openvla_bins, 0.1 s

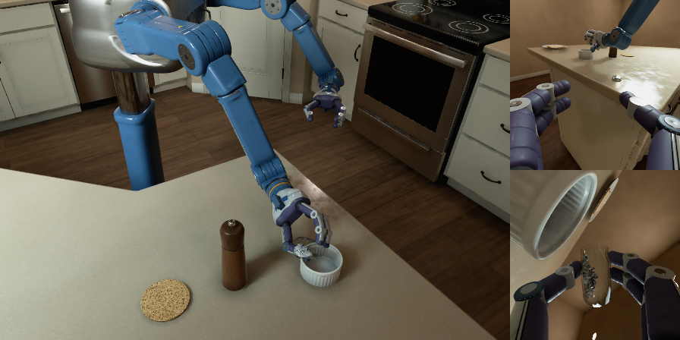R 117 156 833, 36 65 -67, 62 -70 -35, 27, tips 0 -22 144, 12 22 146, -12 23 146. L 212 -156 1274, -23 67 -71, -97 -14 19, 60, tips 0 39 146, 12 -38 146, -12 -38 146. Camera 1641, 0 -79 -61

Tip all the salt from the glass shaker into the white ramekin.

129 128 129 122 117 138 25 128 128 128 128 128 128 128 128 128 128 128 128 128 128 128 121 128 128 128 128 128 128 128 128 128
